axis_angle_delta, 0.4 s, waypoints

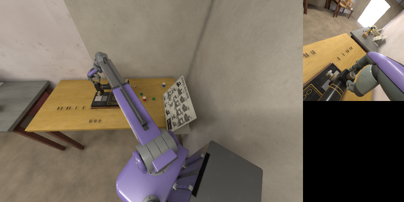R 770 -186 1049, 0 0 -100, 70 72 0, 25, tips 15 28 122, 23 67 123, 7 67 123, -9 32 78, -18 32 70. Base. Head -55 52. Camera 0 109 1669, 35 -50 -79, -82 -58 0

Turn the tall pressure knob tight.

position: 0.0 0.1 0.0; rotation: 0.03 0.11 -0.99 0.9; gripper: 1.3; thumb: 0.0 0.7 0.0; index: 0.0 -0.3 -0.1; middle: 0.0 -0.8 0.0; ring: 0.0 -0.1 -0.1; little: 0.0 0.0 0.0
base: 0.0 0.0 0.0
